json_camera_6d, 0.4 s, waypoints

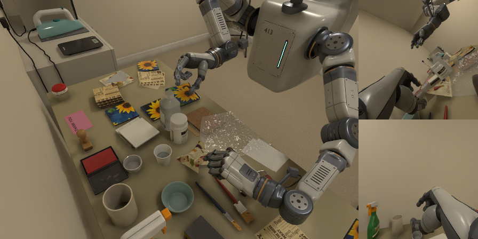R 17 -97 609, -33 90 -28, -80 -42 -42, 19, tips 15 23 124, 15 70 125, 6 43 75, -10 40 67, -22 39 60. L 93 133 609, -62 19 76, 47 87 17, 22, tips 15 -21 125, 15 -73 126, 6 -44 74, -10 -40 67, -22 -39 60. Camera 1335, 0 -73 -68
{"right": {"position": [0.017, -0.097, 0.609], "rotation": [0.498, -0.083, -0.863, -0.802, -0.423, -0.421], "gripper": 0.019, "thumb": [0.015, 0.023, 0.124], "index": [0.015, 0.070, 0.125], "middle": [0.006, 0.043, 0.075], "ring": [-0.010, 0.040, 0.067], "little": [-0.022, 0.039, 0.060]}, "left": {"position": [0.093, 0.133, 0.609], "rotation": [0.623, -0.460, 0.633, 0.471, 0.866, 0.166], "gripper": 0.022, "thumb": [0.015, -0.021, 0.125], "index": [0.015, -0.073, 0.126], "middle": [0.006, -0.044, 0.074], "ring": [-0.010, -0.040, 0.067], "little": [-0.022, -0.039, 0.060]}}

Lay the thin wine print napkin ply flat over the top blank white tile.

{"right": {"position": [0.017, -0.079, 0.625], "rotation": [0.498, -0.083, -0.863, -0.802, -0.423, -0.422], "gripper": 0.019, "thumb": [0.015, 0.023, 0.124], "index": [0.014, 0.071, 0.125], "middle": [0.006, 0.043, 0.075], "ring": [-0.010, 0.040, 0.067], "little": [-0.021, 0.039, 0.059]}, "left": {"position": [0.093, 0.150, 0.625], "rotation": [0.621, -0.461, 0.634, 0.473, 0.865, 0.167], "gripper": 0.022, "thumb": [0.015, -0.021, 0.125], "index": [0.015, -0.073, 0.126], "middle": [0.006, -0.044, 0.074], "ring": [-0.010, -0.040, 0.067], "little": [-0.021, -0.039, 0.060]}}
